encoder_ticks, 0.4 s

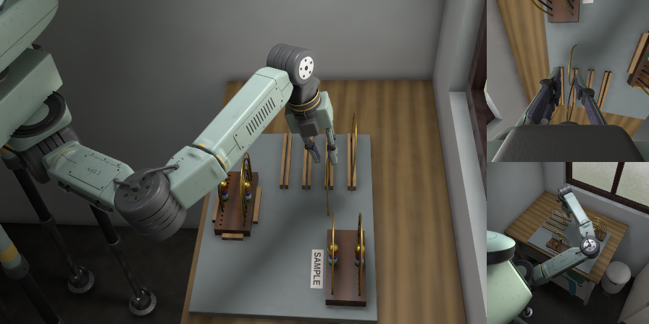R joints 23 104 -78 97 -87 92 -34, 730 253 171, 23 8 -97, -91 -33 -24, 24. Torso joints 556. Base. Camera 1046 -574 1126, -36 57 -74, 90 43 -10
2307,3227,1157,3150,1064,3095,1660,24,556,0,0,2048

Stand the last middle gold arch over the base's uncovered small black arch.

2307,3224,1154,3152,1059,3090,1661,24,556,0,0,2048
